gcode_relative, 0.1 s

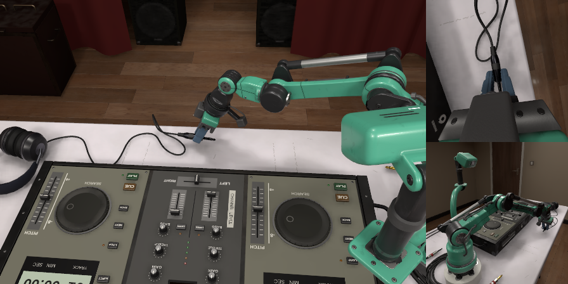R 489 231 937, 31 28 -91, 65 -76 -1, 13. Camera -47 611 1614, 54 -42 -73, -65 -76 -4

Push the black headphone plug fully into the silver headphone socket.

G91 G1 X-8.4 Y-4.9 Z2.1 A-0.6 B1.0 C-7.4 S0.5
